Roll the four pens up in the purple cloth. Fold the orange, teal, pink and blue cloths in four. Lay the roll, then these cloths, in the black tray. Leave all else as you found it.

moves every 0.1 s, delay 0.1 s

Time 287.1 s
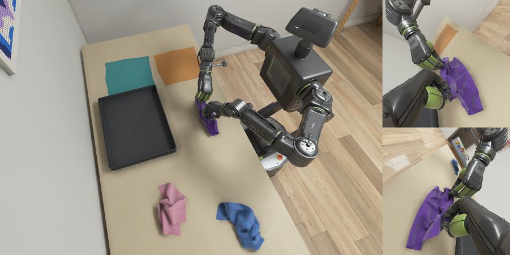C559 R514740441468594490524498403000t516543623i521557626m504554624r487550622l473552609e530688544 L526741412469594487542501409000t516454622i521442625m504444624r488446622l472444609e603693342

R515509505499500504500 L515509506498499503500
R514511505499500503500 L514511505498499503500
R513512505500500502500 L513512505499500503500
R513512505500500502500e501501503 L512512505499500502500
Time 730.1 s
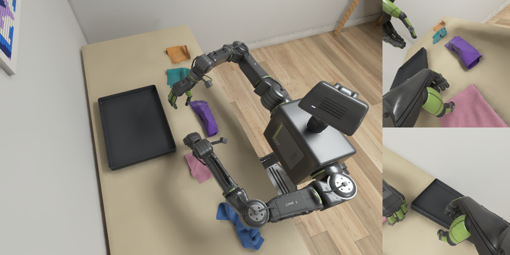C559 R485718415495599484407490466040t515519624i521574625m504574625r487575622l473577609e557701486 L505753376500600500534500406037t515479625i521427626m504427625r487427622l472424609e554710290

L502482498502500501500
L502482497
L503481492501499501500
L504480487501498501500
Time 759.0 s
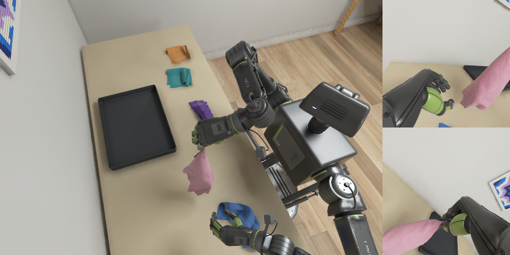C559 R506667335466593516410472467000t516539625i522550625m504546625r487547622l473549610e542644412 L526719293469561573594507534026t516474624i521432625m504432625r487432622l472430610e632703233

hold
hold
hold
hold
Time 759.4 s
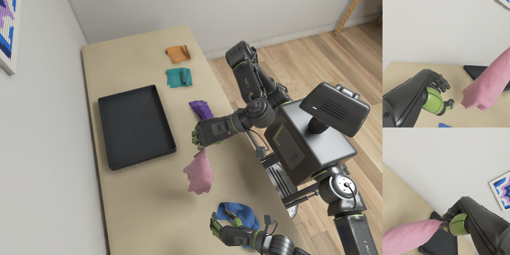C559 R506667335466593516410472467000t516539625i522550625m504546625r487547622l473549610e542644412 L526719292469561573594507534026t516474624i521432625m504432625r487432622l472430610e632703233

hold
hold
hold
R499499503 L500499503
hold
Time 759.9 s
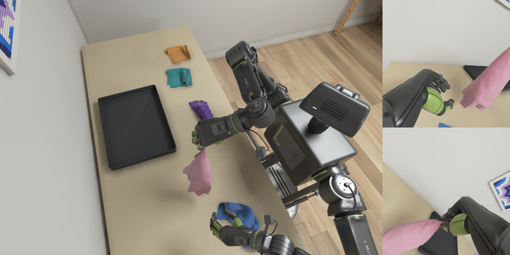C559 R506667335466593516410472467000t516539625i522550625m504546625r487547622l473549610e542644412 L526719292469561573594507534026t516474624i521432625m504432625r487432622l472430610e632703233

hold
hold
R501499502
hold
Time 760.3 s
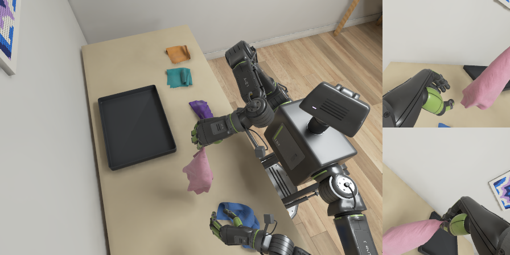C559 R506667335466593516410473467000t516539625i522550625m504546625r487547622l473549610e542644413 L526719293469561573594507533026t516474624i521432625m504432625r487432622l472430610e632703233

hold
hold
hold
hold
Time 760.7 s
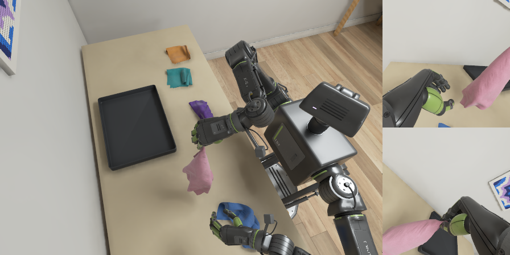C559 R506667335466593515410472467000t516539625i522550625m504546625r487547622l473549610e542644413 L526719293469561573594507534026t516474624i521432625m504432625r487432622l472430610e632703233

hold
hold
hold
hold
hold
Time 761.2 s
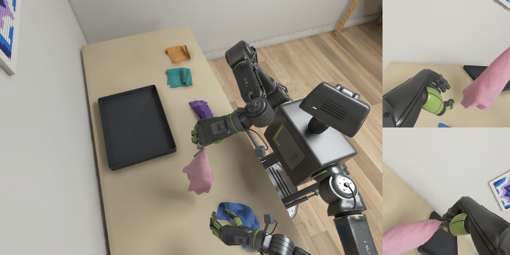C559 R506667335466593515410472467000t516539625i522550625m504546625r487547622l473549610e542644413 L526719293469561573594507534026t516474624i521432625m504432625r487432622l472430610e632703233

hold
hold
R501499502500497500500e501499504 L498499501500502500500
R501499503500493500500e500500510 L496499501500504500500
R501499505500489501500 L494499500499506500500e493497500
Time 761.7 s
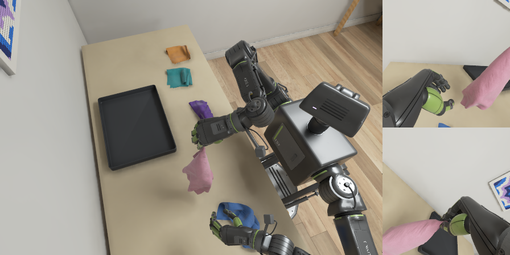C559 R506667335466593515410473466000t516539625i522550625m504546625r487547622l473549610e542644414 L526719293470561573594507533026t516474624i521432625m504432625r487432622l472430610e631704233

R501499506500486501500 L492499500499507500500
R501499505500484500500 L491498501500508500500
R501500505501484500500 L491500501500508500500
R502499505501484501500 L491499500500508500500
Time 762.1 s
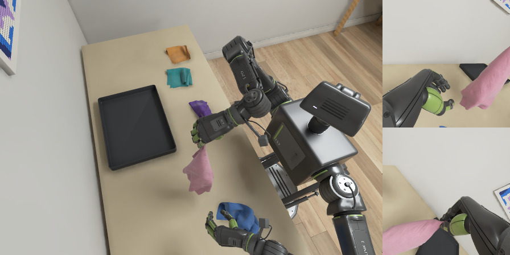C559 R506667337463592508421472446000t515539625i522549625m504546625r487547622l473549610e539647424 L522719293479561576598507521026t516474624i521432625m504432625r487432622l472430610e625703233

R502499505500484501500 L492499501500508500500
R502499506500484500500 L492498502500508500500
R502499506500484500500 L492498502499508500500
R502499506500484501500 L491498502499508500500
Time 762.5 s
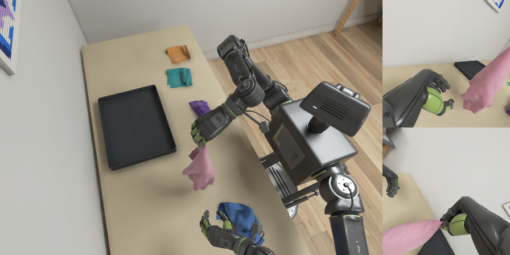C559 R507667338461592500436473428000t515539625i522549625m504546625r487547622l473549610e535652432 L519719293489561578599507509026t516474624i521432625m504432625r487432622l472430610e619705233

R502499506500484501500 L491499503500508500500
R502499506500484500500 L492499503500508500500
R502499505500485500500 L492498503500508501500e484500503
R503499505500485501500 L492498503500507500500
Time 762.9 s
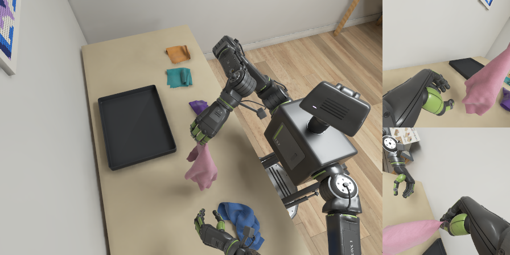C559 R507667339461592490456472415000t515539625i522549625m504546625r487547622l473549610e532658438 L515718294499562579600507496026t516474624i521432625m504432625r487432622l472430610e611706235

R503499505500484501500 L492498503500507500500
R502499505500484500500e496512509 L492499504500507500500
R502499506500484500500 L492500504500507500500
R502499506500484500500 L493499504500507500500
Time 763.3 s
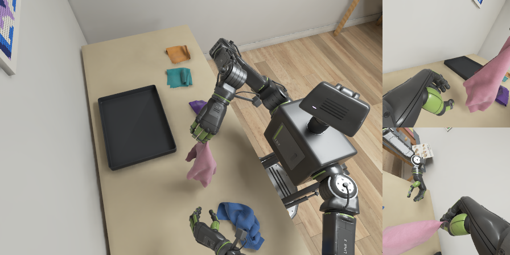C559 R508667340463591483475472407000t514539625i522548625m504546625r487547622l473549610e530663441 L512718295506561579599507487026t516474624i521432625m504432625r487432622l472430610e605707236

R502498505500484501500 L493498505500507500500
R502499504500484501500 L492498505499507500500
R503499505500484500500 L492498505499507501500
R503499505499484500500 L492498506499507501500
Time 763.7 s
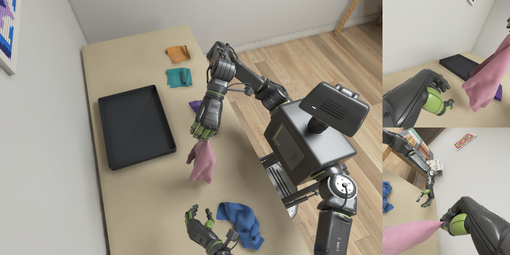C559 R509667342468591474501473404000t514539625i522548625m504546626r487547622l473549610e527670443 L508718296516562577596507475026t516474624i521432625m504432625r487432622l472430610e596708240

R503499505499484501500 L492499506500507500500
R502499505500485501500 L492498507500507500500
R503499504500484500500 L492499507499507500500
R503499504500484500500e495506494 L492498507499507500500
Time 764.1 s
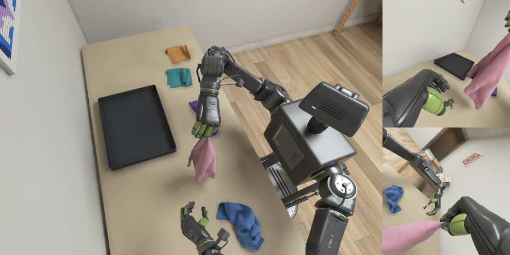C559 R510667344474591467521472406000t514539625i522548625m504546626r487547622l473549610e525674442 L505718298523562575594507466026t516474624i521432625m504432625r487432622l472430610e590708244

R503499504500484501500 L492498507499507501500
R503499504500484501500 L493498508499506501500
R503499504500484500500 L493499509499506500500
R504499504500484500500 L492499509499507500500
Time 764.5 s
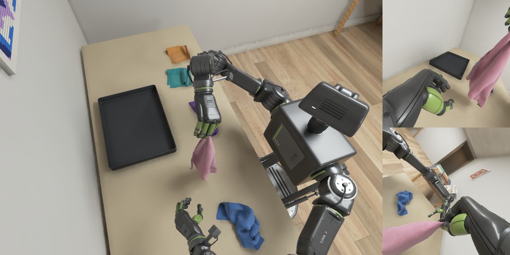C559 R511667345483591461546472416000t513539625i522547625m504546626r487547622l473549610e522677438 L501718302531563571589507455026t516474624i521432625m504432625r487432622l472430610e580707251

R503499504500485501500 L492499508499506500500
R503499503500488501500 L495499507500505501500
R503499502500491500500 L497498506500504501500
R502499501500495500500
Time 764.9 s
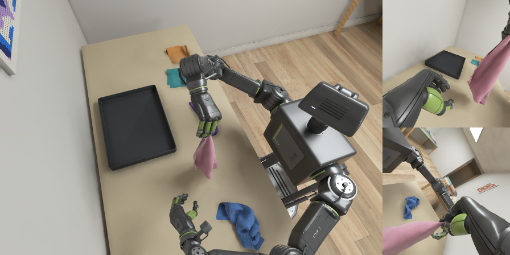C559 R512667346490590458561472426000t513539625i521547624m504547626r487547622l473549610e520679435 L499718304536564568585507448026t516474624i521432625m504432625r487432622l472430610e574706255

hold
hold
hold
hold
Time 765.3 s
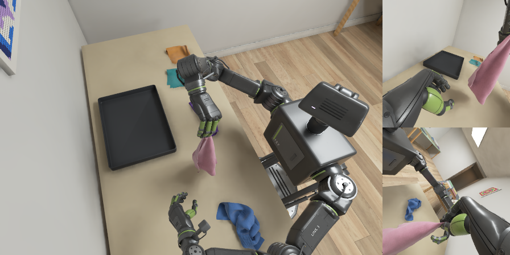C559 R512667346492590458564472429000t513539625i521547624m504547626r487547622l473549610e520679434 L498717305537564567584507447026t516474624i521432625m504432625r487432622l472430610e573706257

hold
hold
R502499501
hold
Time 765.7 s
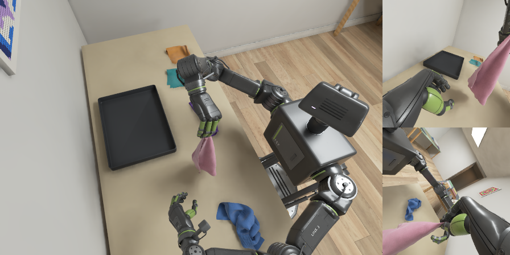C559 R512667346492590458564472428000t513539625i521547624m504547626r487547622l473549610e520679434 L498717305537564567584507447026t516474624i521432625m504432625r487432622l472430610e573706257

hold
hold
hold
hold
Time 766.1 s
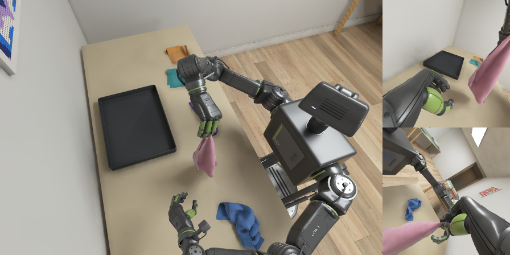C559 R513667346492590458564472428000t513539625i521547624m504547626r487547622l473549610e520679434 L498717305537564567584507447026t516474624i521432625m504432625r487432622l472430610e573706257

hold
hold
hold
hold
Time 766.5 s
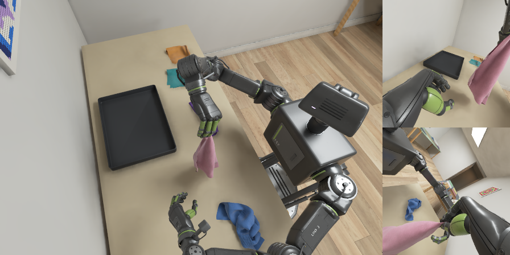C559 R513667346492590458564472428000t513539625i521547624m504547626r487547622l473549610e520679434 L498717305537564567584507447026t516474624i521432625m504432625r487432622l472430610e573706257

R502499499 L501499500
hold
hold
L501499500
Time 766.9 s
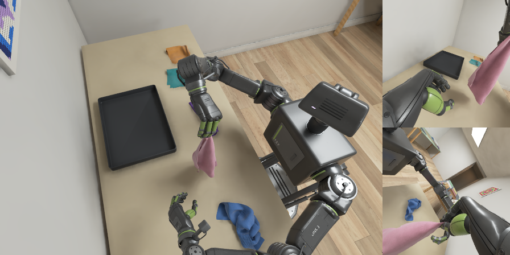C559 R513667346492590458564472428000t513539625i521547624m504547626r487547622l473549610e520679434 L498717305537564567584507447026t516474624i521432625m504432625r487432622l472430610e573706257

hold
hold
hold
hold
R500499500499502502500 L502499498500499500500
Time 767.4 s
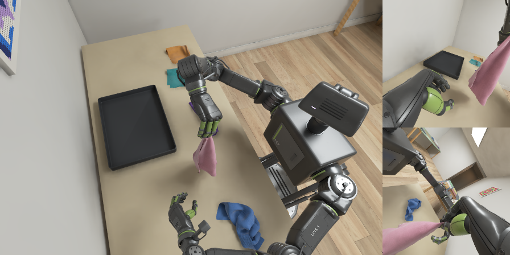C559 R513667346492590458564472428000t513539625i521547624m504547626r487547622l473549610e520679434 L498718305537564567584507447026t516474624i521432625m504432625r487432622l472430610e573706257

R498500500498504504500 L502499496500497500500
R497500500496506506500 L502500494500496500500
R497501499495508508500e504500514 L503500492500495500500e509498491
R496501499495509509500 L503500492500494500500
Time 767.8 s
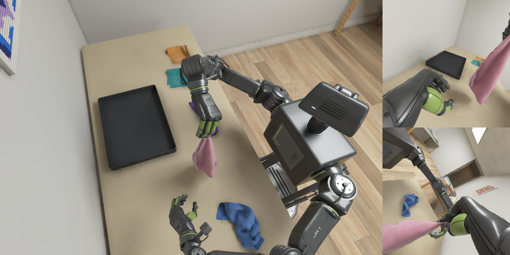C559 R511667345483588455561474425000t513539625i521547624m504547626r487547622l473549610e520680436 L498718303534564569587507450026t516474624i521432625m504432625r487432622l472430610e575706255

R496501499496509509500 L503499491500493500500
R496501498496509508500 L503500491500493500500
R495501498496509509500 L503500491500494500500
R495501498496508509500 L503499492500494500500
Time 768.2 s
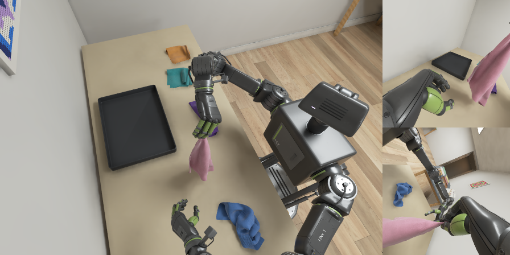C559 R508668344463581454552477418000t513539625i522547625m504547626r487547622l473549610e523680443 L499718298526564572591507460026t516474624i521432625m504432625r487432622l472430610e581706249

R495501498496508509500 L504499492500493500500
R496500498496508510500 L505499493500493500500
R496500498497508510500 L505499492500493500500
R495500498497508510500 L505499492500493500500
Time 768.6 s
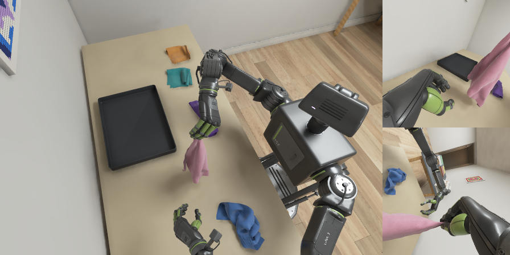C559 R505668344449573455546479414000t513539625i522547625m504547626r487547622l473549610e524680446 L500718296520564574595507469026t516474624i521432625m504432625r487432622l472430610e586707246

R495500498497508510500e505495507 L505499493500493500500
R495501498497508510500 L505499493500493500500
R495500497498508510500 L505498493500493500500
R494501497498508510500 L506498493499493500500
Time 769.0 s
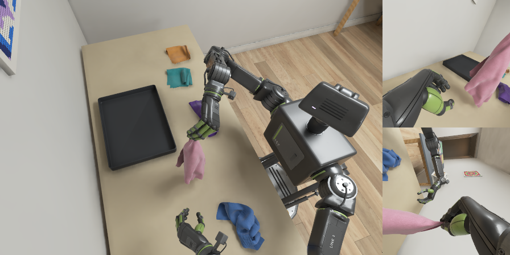C559 R501669343433562459538482409000t513540625i522548625m504547626r487547622l473549610e526679449 L501718292512564576598507479026t516474624i521432625m504432625r487432622l472430610e592707242

R495500497498508510500 L506499493499492500500
R495500498498508511500 L506499493500492500500
R495500498498508511500 L506498494500493501500
R496501498499506508500 L505498495500494501500
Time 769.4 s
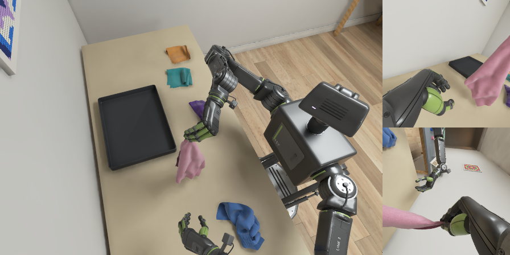C559 R498669342420550467530485406000t513540625i522548625m504547626r487547622l473549610e526678450 L503718289503564577599507491026t516474624i521432625m504432625r487432622l472430610e598706239

R497500498499504506500 L504499497500496500500
L502499499500498500500
R500499501500501501500 L501499500500499500500
hold
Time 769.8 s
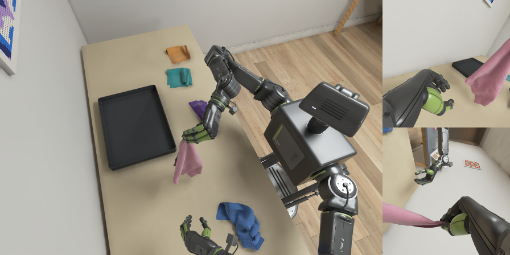C559 R496669341415543471526486404000t513540625i522548625m504546626r487547622l473549610e526677449 L504718287498564577600507496026t516474624i521432625m504432625r487432622l472430610e602706238

R501499501
L501498501
hold
hold
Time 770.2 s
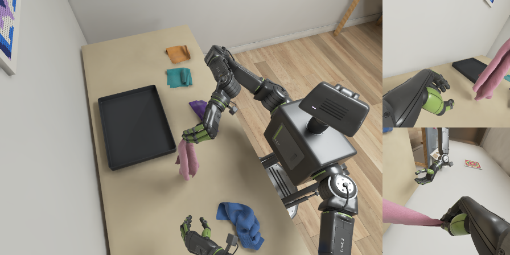C559 R496669341415543471525486404000t513540625i522548625m504546626r487547622l473549610e526677449 L504718287498564577600507496026t516474624i521432625m504432625r487432622l472430610e602706238

hold
hold
hold
hold
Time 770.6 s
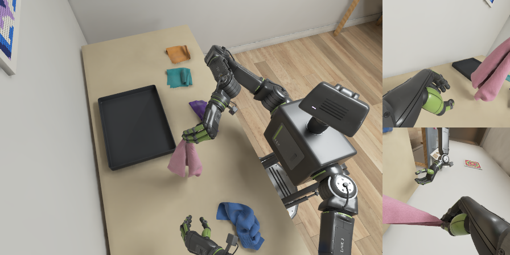C559 R496669341415543471525486404000t513540625i522548625m504546626r487547622l473549610e526677449 L504718287498564577600507496026t516474624i521432625m504432625r487432622l472430610e602706238

hold
hold
hold
hold
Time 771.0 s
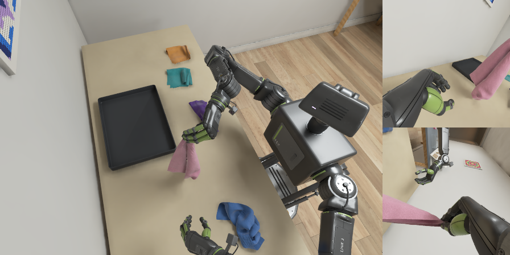C559 R496669341415543471525486404000t513540625i522548625m504546626r487547622l473549610e526677449 L504718287498564577600507496026t516474624i521432625m504432625r487432622l472430610e602706238

hold
hold
hold
hold
